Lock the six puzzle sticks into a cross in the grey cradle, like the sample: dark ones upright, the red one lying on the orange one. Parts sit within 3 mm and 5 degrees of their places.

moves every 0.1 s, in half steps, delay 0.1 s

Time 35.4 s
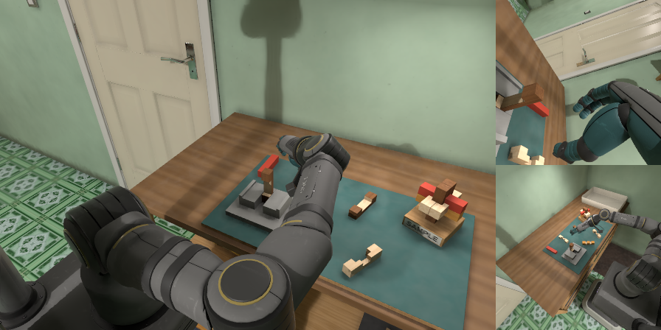C535 R522617416517584551449463578047t513509605i518569605m504569605e497586303

R539504478508536535500
R537506479508536535500e484528478
R535508478509536537500
R535508478510536537500
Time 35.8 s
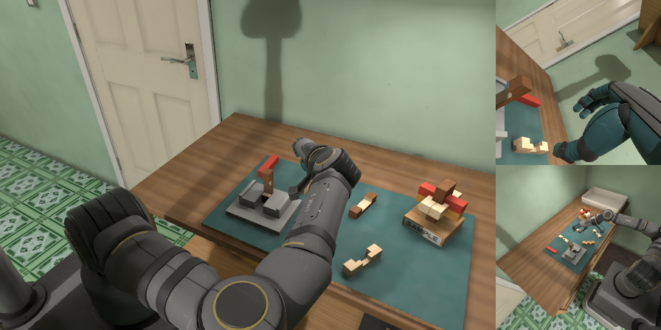C535 R528618413510585552473452583047t513509605i518569605m504569605e495590299

R532510476510536537500
R530512475509536537500
R527514474508536535500
R524516473508536535500
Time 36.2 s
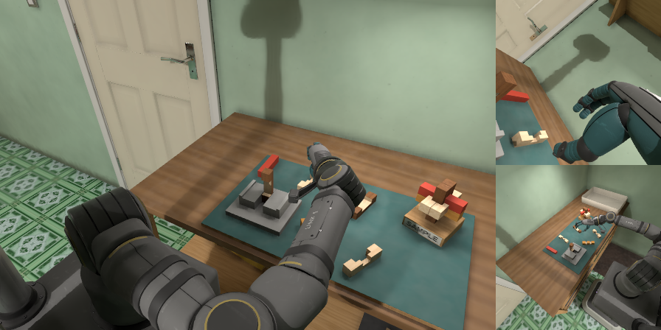C535 R533619409503583555500445583047t513509605i518569605m504569605e492593296

R522518471508536535500
R517520471509536537500e474510475
R514522468509536537500e473508476
R510524467510534537500e473504476
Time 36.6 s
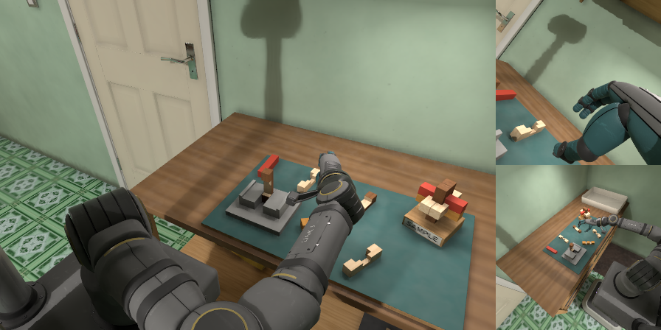C535 R537622405498581559527444578047t513509605i518569605m504569605e488592293

R509526465510534537500e471490478
R504528463509536537500e469482477
R502532461509536537500e466478476
R496534459508536535500
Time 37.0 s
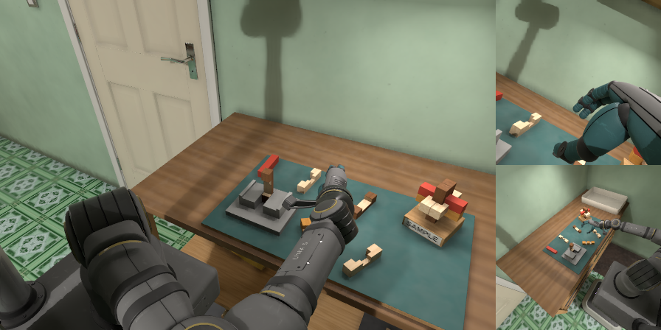C535 R538626399494577564552448568047t513509605i518569605m504569605e484592289

R494534458508536535500
R490538457509536537500
R486540454509536537500
R484542455509536537500
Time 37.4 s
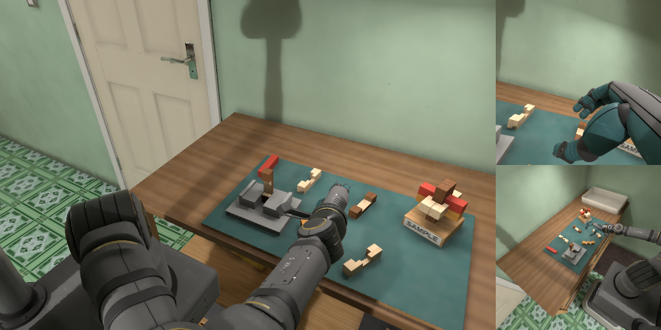C535 R537631393492573568573458553047t513509605i518569605m504569605e478588285

R484542453509534537500
R483542455509534537500
R483542455509534537500
R483544457507536538500
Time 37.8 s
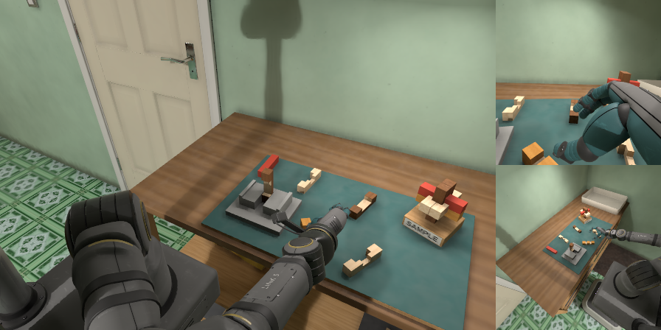C535 R535637386491567574589472536047t513509605i518569605m504569605e472586282

R484544459507536538500
R486546471506534536500
R487546481507532533500
R491536492504524524500
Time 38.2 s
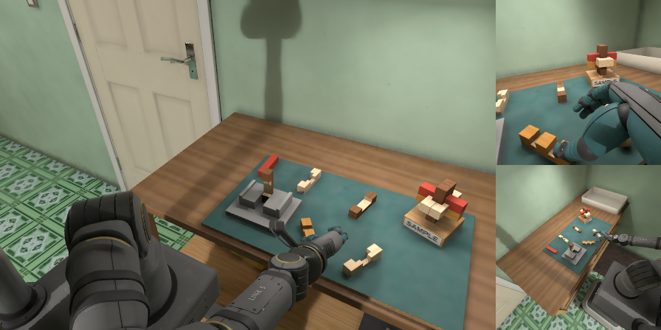C535 R532644379493562578598490517047t513509605i518569605m504569605e469583281

R495522498503514514500
R500508500
hold
hold
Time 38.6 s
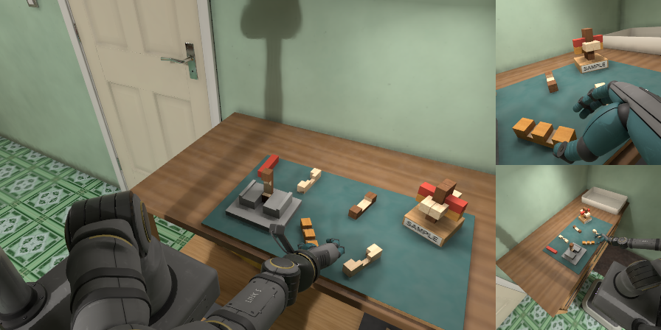C535 R531648378495560580600500507047t513509605i518569605m504569605e470582282

hold
hold
R501500504
R502500506
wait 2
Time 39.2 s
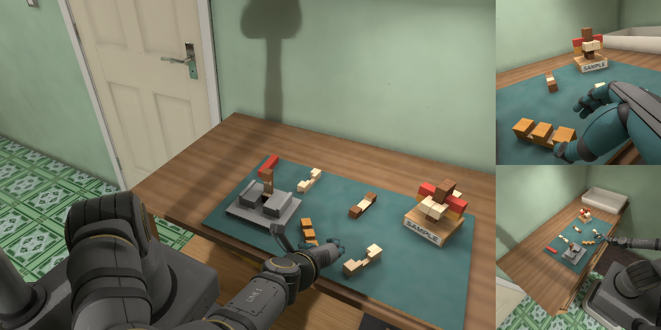C535 R531648378495560580600500507047t513509605i518569605m504569605e470582282

hold
hold
R499512509t500506500i500495500m500495500
R499524515
R498532520i500495500m500495500
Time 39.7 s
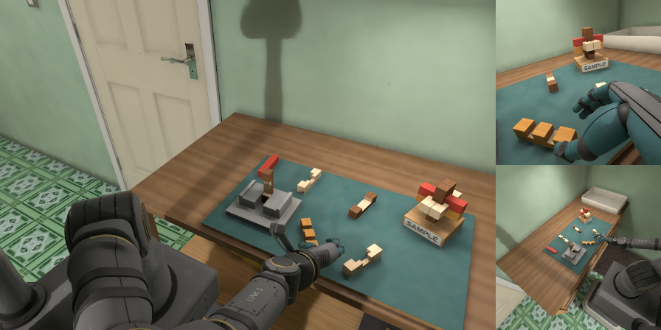C535 R531649379495560580600500507043t513512605i518567605m504567605e470582282

R498532520t500504500i500495500m500495500
R499524515t500504500i500495500m500495500
R499516511t499504500i500495500m500495500
Rt499504500i500495500m500495500
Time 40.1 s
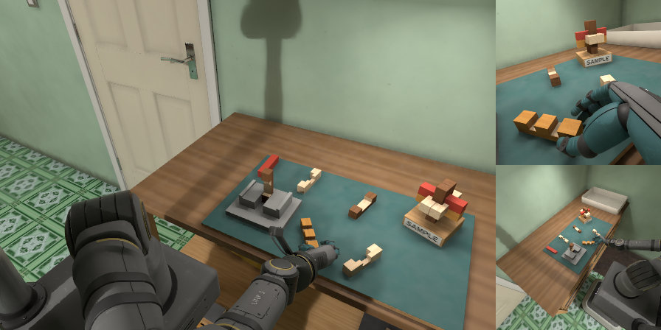C535 R531653382495560580600500507031t513517605i518561605m504561605e473587283

Rt500505500i500495500m500495500
Rt500505500i500495500m500495500
Rt500505500i500495500m500495500
Rt500500499i500495500m499500500
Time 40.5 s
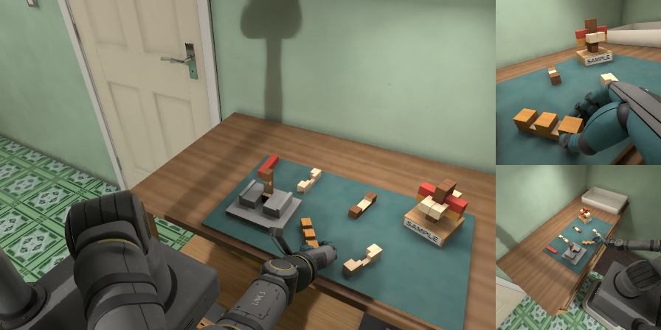C535 R531654382495560580600500507021t513521605i518555605m504555605e474588283

Rt501509498i500495499m500498499
Rt502519494i499491496m500495497
Rt503526491i499486494m501492497
Rt502524491
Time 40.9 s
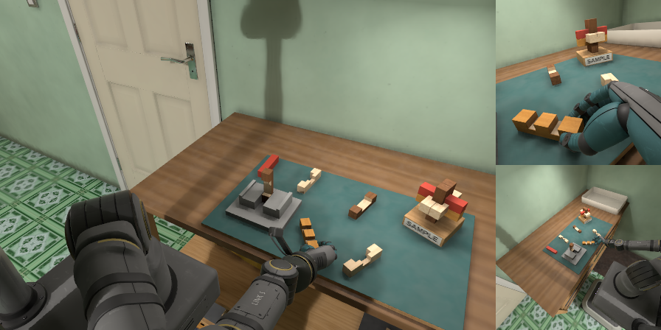C535 R531654382495560580600500507019t513523604i518554605m503554605e474588283

Rm500492497
Rt503523492i500485495
Ri500487496
hold
hold
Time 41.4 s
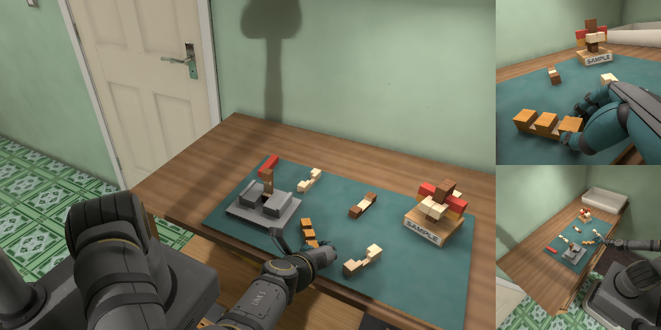C535 R531654382495560580600500507018t513524604i518554605m503554605e474588283

hold
Rt502523492
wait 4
R506480506500488494500
R513460513501476485500
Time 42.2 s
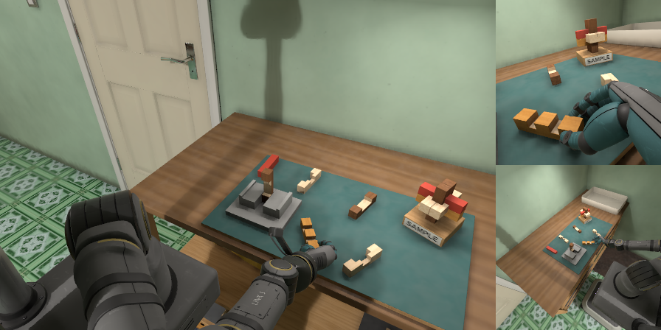C535 R531654382495560580600500507018t514524604i518554605m503554605e474588283

R524446521501466478500
R532442531502460474500
R540444537504458473500
R541448541505456473500
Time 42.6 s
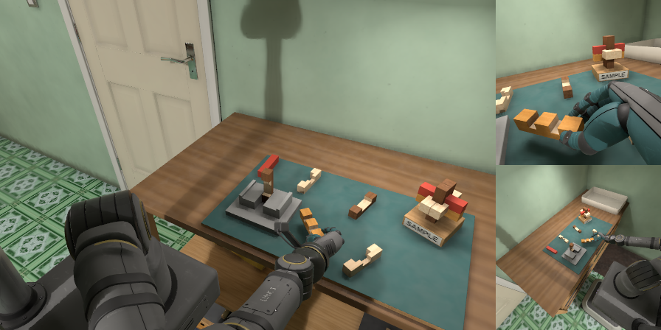C535 R534646385487561579596489524018t514524604i518554605m503554605e474588283

R534452539506456475500
R523456536506456475500
R507462532505456477500
R488466527505456477500
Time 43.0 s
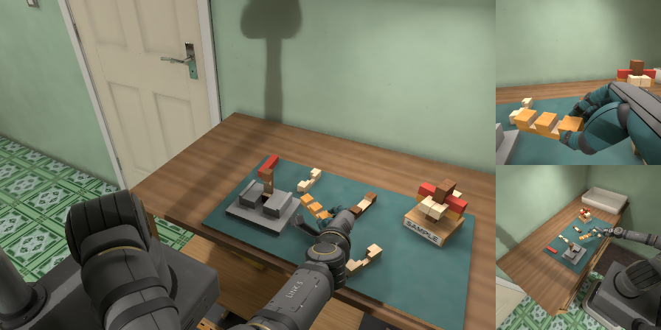C535 R538639391477561576585475546018t514524604i518554605m503554605e479595285

R465474522506454481500
R445482519505454484500
R429490520503452490500
R422498527497452499500
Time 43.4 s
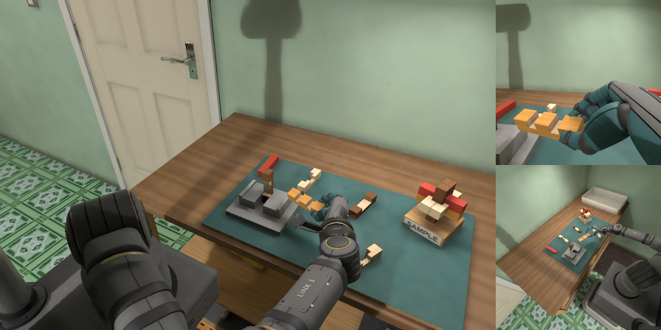C535 R533635394465562571569466564018t514524604i518554605m503554605e481602287

R421506540489458510500
R423514554479466520500
R430522566471476527500
R440524578467484528500
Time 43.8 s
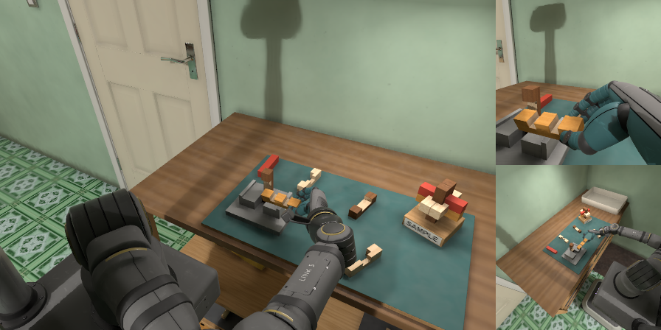C535 R520636400448563557554473579018t514524604i518554605m503554605e485600290

R460520581469492526500
R479514579473496520500
R492508558481500513500
R499504534
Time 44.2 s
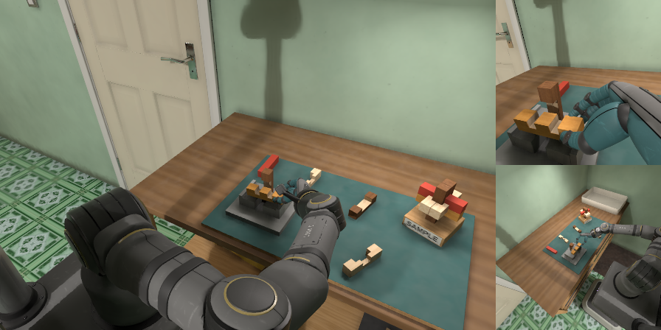C535 R513639411437564544552494585018t514524604i518554605m503554605e495590300

hold
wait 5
R500500500
hold
hold
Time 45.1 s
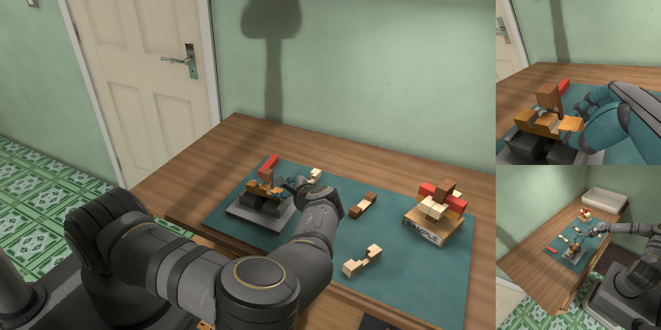C535 R513639414436564542553497585018t514524604i518554605m503554605e498587305

R501504502
R502510506503498501500
R503512508
R501512508
R496508508e504512505
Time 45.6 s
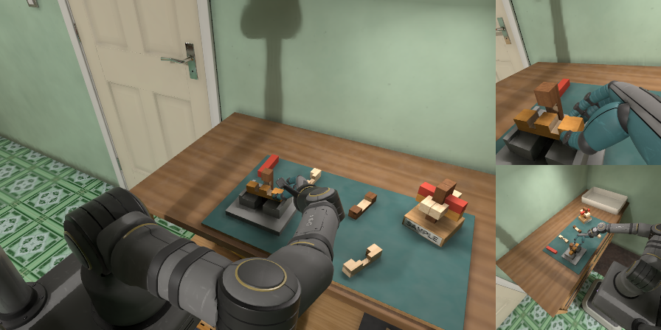C535 R513641414435564542552496585018t514524604i518554605m503554605e499589305

R494506508e503514503
R496508508501500504500e501516502
R500510506504500507500
R503514503505500509500
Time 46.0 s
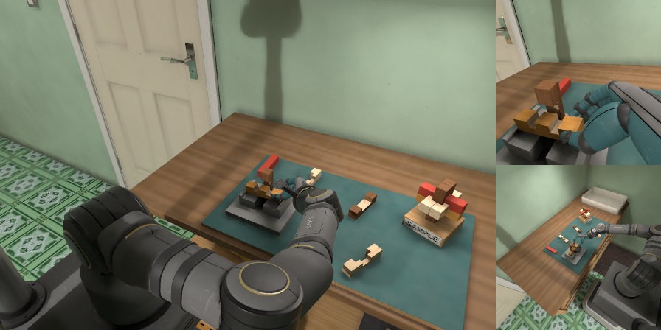C535 R513642416435563542552496585018t514524604i518554605m503554605e499591306

R505512502505500509500
hold
hold
R503502501
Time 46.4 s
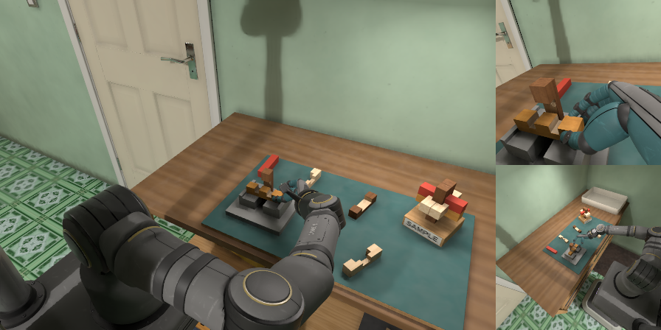C535 R513643416432559544552496585018t514524604i518554605m503554605e499595306

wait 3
Rt501512497i500493498m500496499
Rt499500500i500499500m500499500
Rt500499500i500501500m500501500
Rt500499500i500502500m500502500
Rt500499500i500502500m500502500
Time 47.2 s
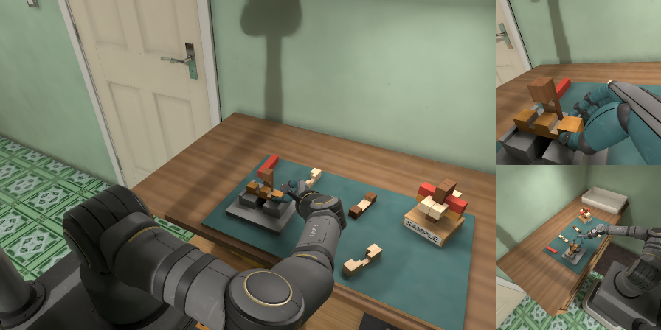C535 R514644416432559544552497585021t514522605i519556606m503556605e499595306

Rt500498500i500503500m500503500
Rt499495500i500505500m500505500
Rt499496500i499504500m500504500
hold
hold
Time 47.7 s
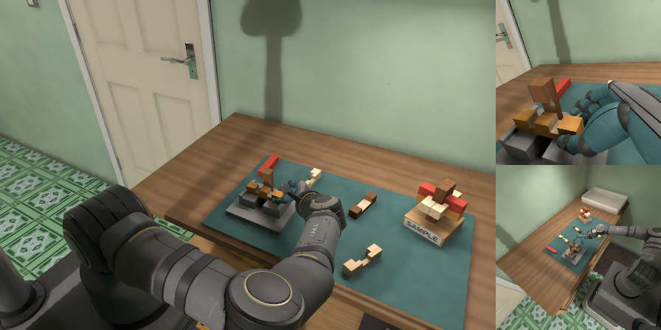C535 R514644416432559544552497585030t513518605i519561606m503561605e499595306

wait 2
R511484494494490494500t500496500i500504500m500504500
R522470490488480485500t500492500i500508500m500508500
R530464488484470478500
R530470490483464474500
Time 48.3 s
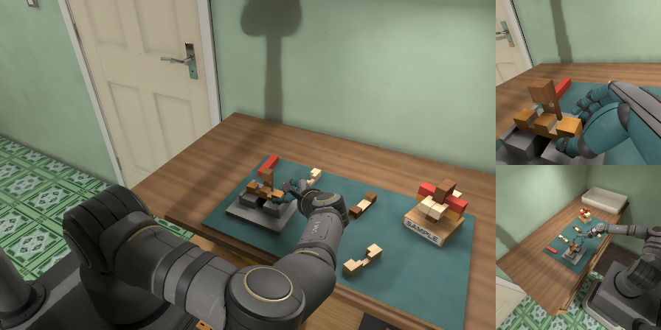C535 R515642415432561540549497587039t513514605i518565606m503565605e500593307

R528480490480462473500
R526484491480460473500
R525488492480458473500
R525492492483458474500
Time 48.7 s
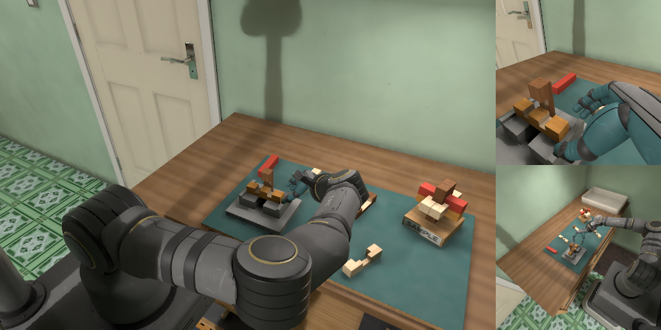C535 R519639413436574520531500595047t513510605i518569606m503569605e503586313

R523494492485456474500
R521494493485456474500
R519494494485456474500
R517496494485456474500
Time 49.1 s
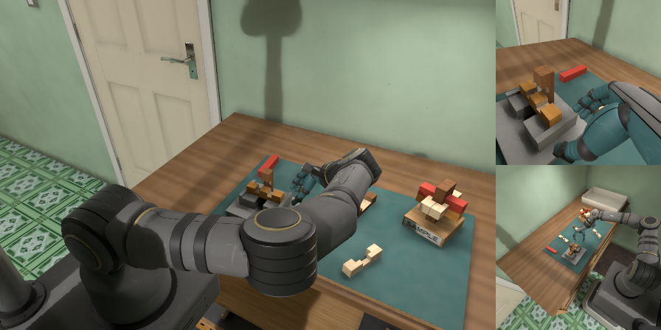C535 R523638410444583500508506599047t513509605i518569606m503569605e506583322

R515498495485456475500
R511498496485456475500
R509498497486454477500
R509498497488454477500
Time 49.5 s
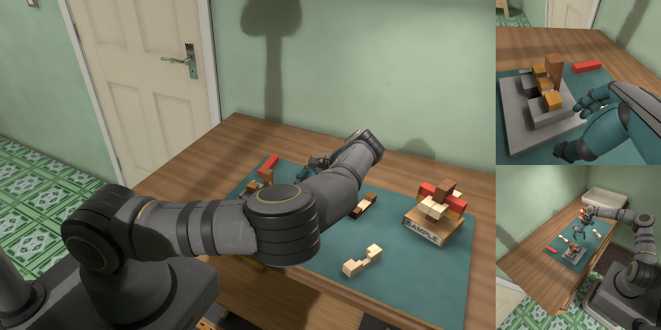C535 R526638409459589481486514598047t513509605i518569606m503569605e507580329

R508498497488454479500e502494544
R508500497488454479500e502496542
R506500498488452479500
R506500498488452479500
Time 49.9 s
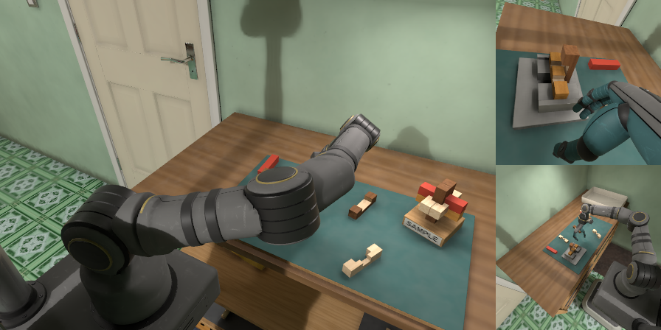C535 R528638408476591467465523591047t513509605i518569606m503569605e508578336

R506500498489452480500
R503500497487452481500
R503500497487452481500
R503500497487452481500
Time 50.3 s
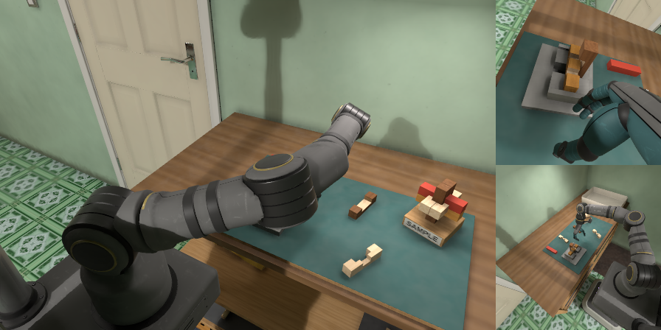C535 R530638407496591458446533577047t513509605i518569606m503569605e508577342

R503502497490452482500
R503502497490450482500
R503502497488450483500
R501502497488450485500
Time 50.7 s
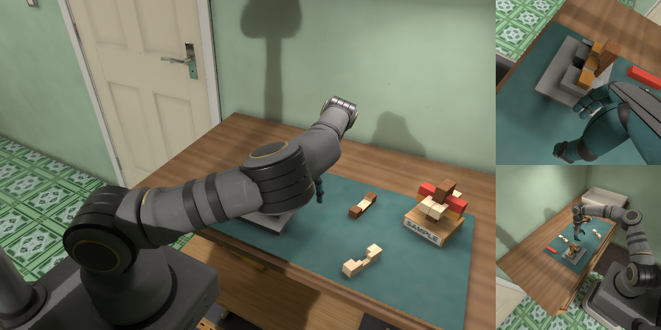C535 R531638406516588454432543559047t513509605i518569606m503569605e507575346

R501502497488452485500
R501502496488452485500
R501502496488452485500
R501502496487452487500
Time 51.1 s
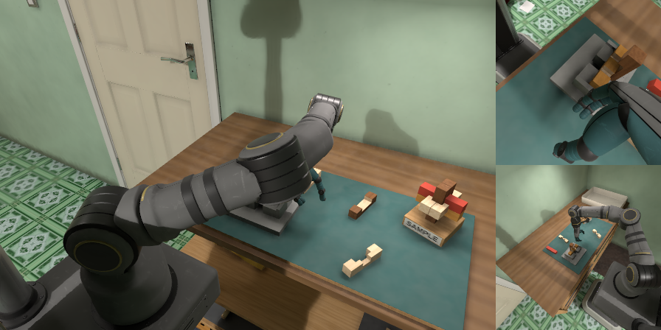C535 R532638406535583456423552536047t513509605i518569606m503569605e506573349

R501502497490466491500
Re501504504
hold
hold
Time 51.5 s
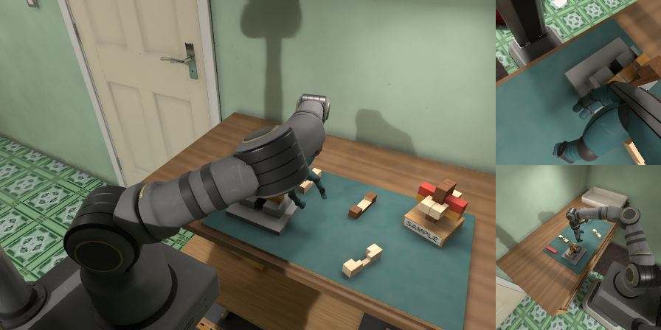C535 R532639405549578460421559517047t513509605i518569606m503569605e505571351

R500498500500498500500
hold
hold
R502500499497486497500
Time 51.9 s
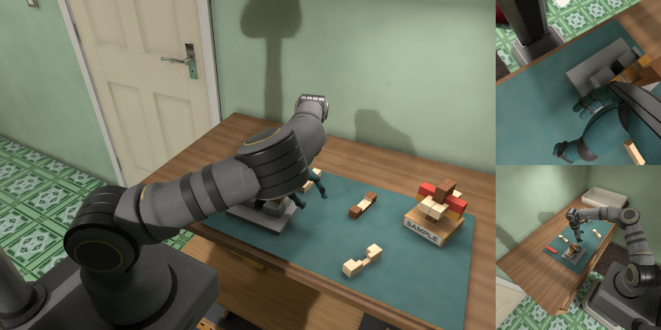C535 R532639405550578461421559516047t513509605i518569606m503569605e506572350

R503502497493470492500
R503504497488458489500
R503504497487452487500
R505502496485452488500
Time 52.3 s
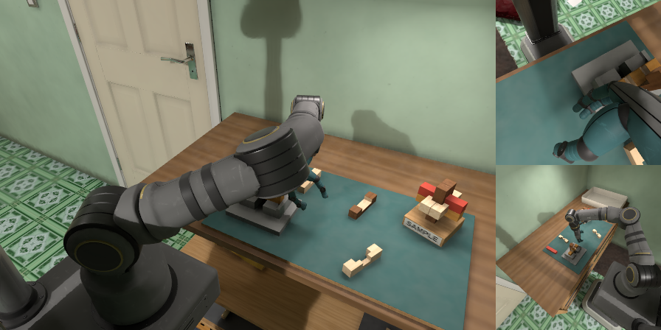C535 R533639405554576464421561508047t513509605i518569606m503569605e505571351

R506502494485450488500
R506502494485450488500
R507504496483450489500
R507504496483452489500
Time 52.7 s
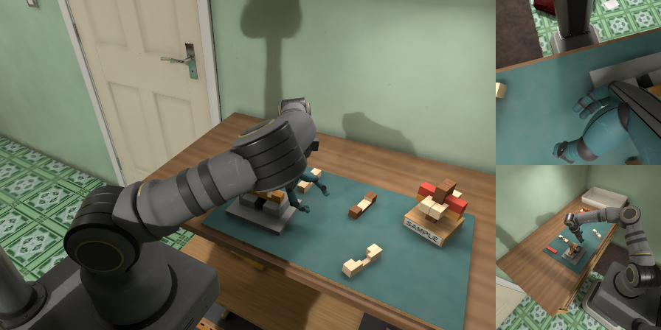C535 R534639405569569476428566480047t513509605i518569606m503569605e504569351

R509504497483452489500
R511504496483452489500
R511504496482452489500
R513504495482452489500e497492497
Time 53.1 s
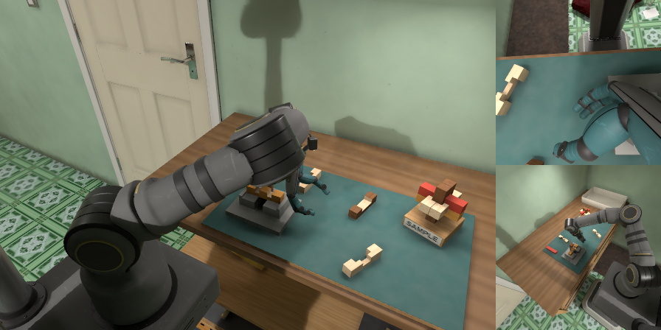C535 R536640405577563490440567456047t513509605i518569606m503569605e503566352

R513504495482452489500e498494494
R515504495482452489500
R516504497480452490500
R518506496480452490500
